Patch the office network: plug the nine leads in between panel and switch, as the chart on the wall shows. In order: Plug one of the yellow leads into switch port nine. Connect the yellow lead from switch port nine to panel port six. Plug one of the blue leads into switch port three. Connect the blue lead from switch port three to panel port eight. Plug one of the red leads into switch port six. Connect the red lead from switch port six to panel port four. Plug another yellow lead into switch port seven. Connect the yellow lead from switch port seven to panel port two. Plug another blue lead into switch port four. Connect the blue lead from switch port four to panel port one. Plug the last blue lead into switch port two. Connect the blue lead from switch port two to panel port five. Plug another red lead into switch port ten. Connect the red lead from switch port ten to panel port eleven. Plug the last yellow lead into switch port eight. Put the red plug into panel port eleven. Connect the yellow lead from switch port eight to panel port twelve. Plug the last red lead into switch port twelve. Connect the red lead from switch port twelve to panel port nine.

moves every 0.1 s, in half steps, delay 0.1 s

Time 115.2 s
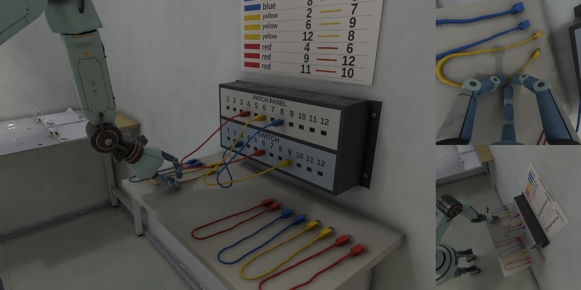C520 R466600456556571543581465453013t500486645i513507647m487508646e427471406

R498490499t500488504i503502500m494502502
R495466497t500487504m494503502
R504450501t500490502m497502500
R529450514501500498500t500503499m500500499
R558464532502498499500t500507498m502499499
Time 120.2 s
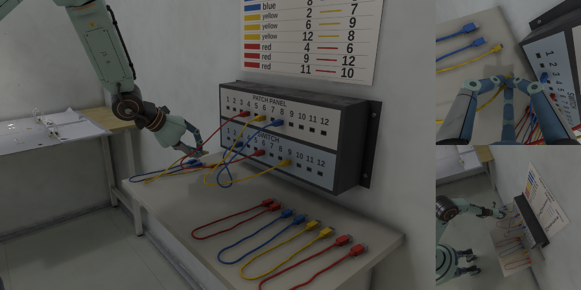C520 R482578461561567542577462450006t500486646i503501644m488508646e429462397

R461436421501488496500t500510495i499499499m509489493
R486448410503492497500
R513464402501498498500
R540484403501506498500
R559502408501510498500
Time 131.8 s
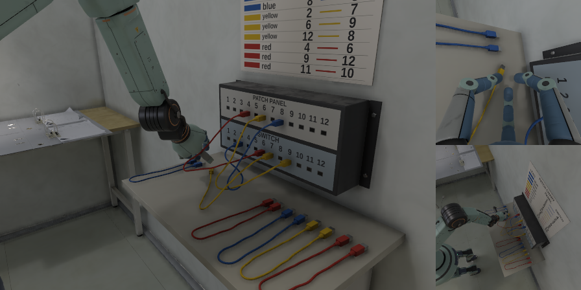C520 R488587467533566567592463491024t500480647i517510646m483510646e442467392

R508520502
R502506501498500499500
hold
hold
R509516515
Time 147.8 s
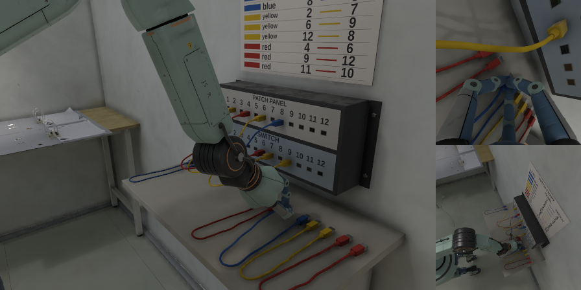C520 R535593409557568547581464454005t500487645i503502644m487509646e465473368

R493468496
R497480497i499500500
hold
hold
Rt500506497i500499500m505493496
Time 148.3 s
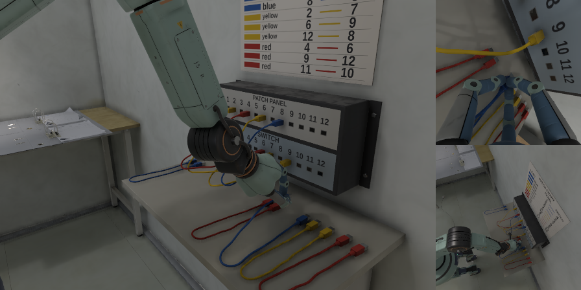C520 R533587408557568546581464454006t500486646i504502645m487509646e461466366

hold
R489490501500502500500
R468474502502504499500
R443456504504504499500
R424442507507506498500
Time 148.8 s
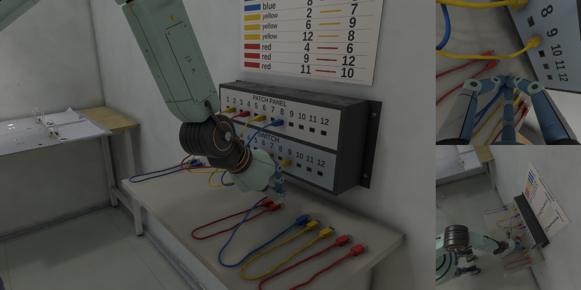C520 R529584408558567546580464452006t500486646i504502645m487508646e459464366

R413436515507506498500t499507496m506492496
R410438526507504496500t499508496m507491495
R416448546508500494500t499509495i499498499m509490494
R423462567508496494500t499510495i498498499
R437480585506496493500t499508496i499499500m508491495
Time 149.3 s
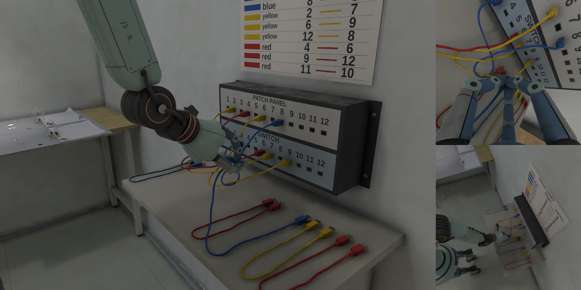C520 R506568416562562549577464448006t500487645i504501645m487508646e442449367

R453498599506496491500t499507497i501500500m506492496
R481516603507498489500t499507497
R512534596507502489500m507491495
R532538583506504491500t499507496
R542530567503504495500t500506497i493496496m509494495
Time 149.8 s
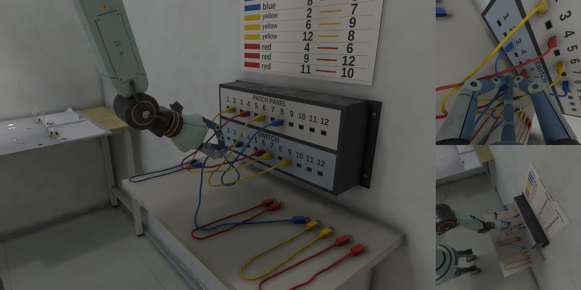C520 R501571442567553552574460446006t500487645i504502644m487508646e438454382

R545518549503502497500t500507497i491496495m510494495
R541508533t500508497m511493494
R530504520i492496495
Rt500505498i496498498m507495497
hold
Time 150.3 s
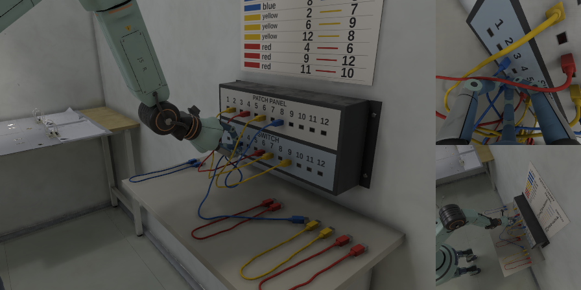C520 R510575452569551552572460444005t500487646i502501644m487509646e442464389

hold
R509498504498502499500
R516498508
R514498508498502501500
R509500504
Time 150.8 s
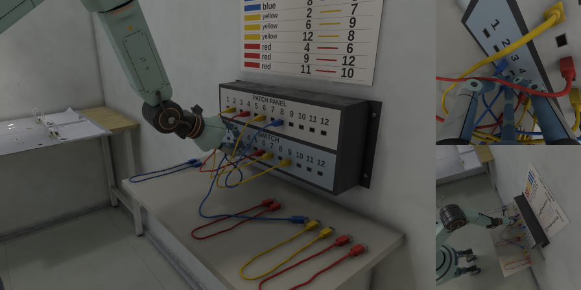C520 R512574453569551551572459444005t500487646i503501644m487509646e443465389

R505500503
R505500503
R509500506
R510500509
R512500509t500506497i495497497m508494495
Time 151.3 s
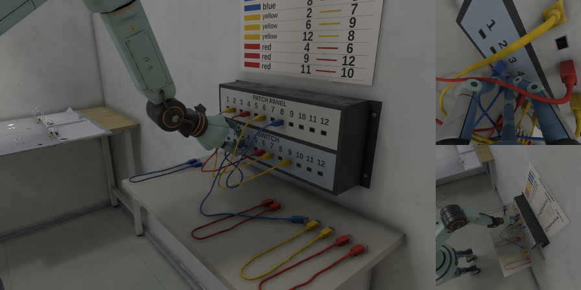C520 R514574454569552551572459444005t500487646i502501644m487509646e443465390

R514500510t500507497i494497496m510493495
Rt500508497i493496496m511493494
Rt500509496i493496496
hold
Rm511492494
Rt500508496
R502502501t500505498i499500499m508494496
R497504497501500498500t500499500i508505502m502498499
R483506487504500493500t500495500i514508503m498500500
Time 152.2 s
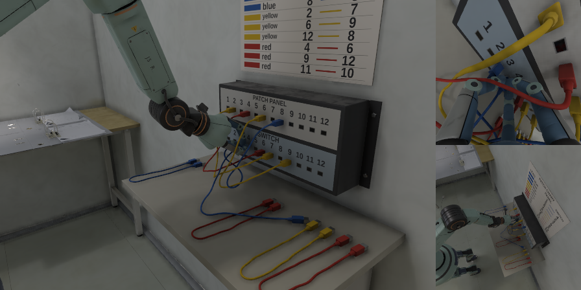C520 R515574455569552551572459444004t500487646i501500643m487508646e444466390

R472506480509500488500t500495501i515509504m497500501
R477504484507500489500t500496500m496500500
Ri505503501
Rt500499500m499500500
Rt500504500i495497500m504498500
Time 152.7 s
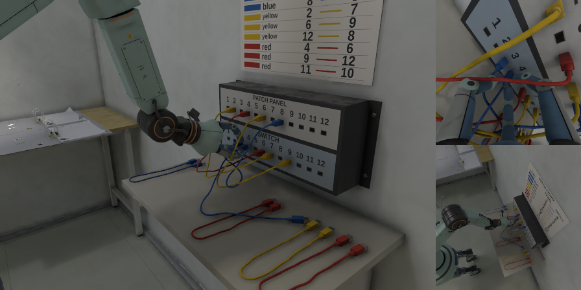C520 R511575452572545553569457442021t500481646i516509647m484509646e444467391

Ri496497500
Rt500505500i495497500
Rt500505500i495497500m504498500
Rt500504500i495497500m504498500
Rt500505500i495497500m504498500
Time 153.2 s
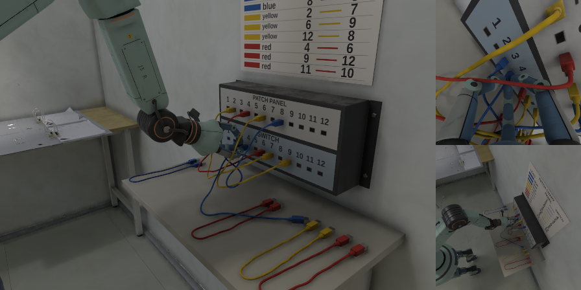C520 R511575452572545553569457442011t500486646i511506647m488507646e444467391

Rt500505500i495497500m504497500
Rt500505500i495497500m501500500
Rt500499500i495497500
Ri494497499m500500499
Rt500513493i485491489m516490490
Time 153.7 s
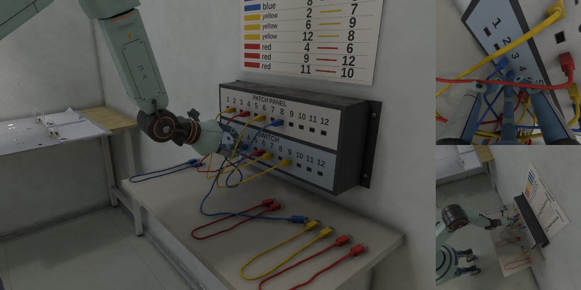C520 R511575452572545553569457442003t500490648i505503648m490507647e444467391

Rt500513494i487493490m515491492
Rt500508497i493496494m508495496
R505500503t500507497i492495495m508495496
R510498509t500508496i491494494m509494495
R515496512t500507497i492495495m507495496
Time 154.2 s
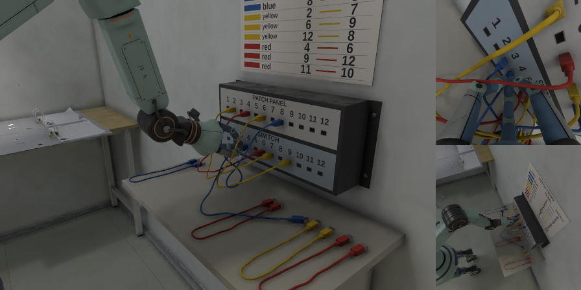C520 R511575452572545553569457442000t500492647i504503647m492505646e444467391

R519496515
R521498516
R521500516
R521498516502500499500
R517500513t500506497i493495495
